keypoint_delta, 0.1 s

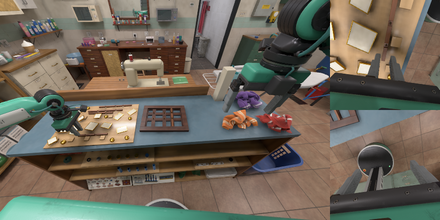R 239 215 234, 0 100 0, 100 0 -6, 110. L -452 476 339, -1 100 0, 7 0 -100, 21. Base. Camera 530, 0 69 72, 100 0 0

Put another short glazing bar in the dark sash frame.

R500500500500500500500500500 L501508501 B500500500
